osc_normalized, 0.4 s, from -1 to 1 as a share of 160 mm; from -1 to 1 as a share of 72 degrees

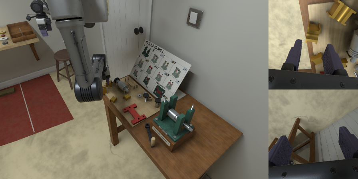R 392 -400 289, 0 0 -100, 0 -100 0, 94. L -7 -3 89, 0 0 -100, -97 -23 0, 44. Base. Camera -116 827 767, -9 -73 -67, -99 11 0

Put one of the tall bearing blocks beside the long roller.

[0.000, 0.000, 0.000, 0.000, 0.000, 0.000, -1.00, 0.014, -0.011, -0.071, 0.000, 0.000, 0.000, 0.07, 0.000, 0.000, 0.000]
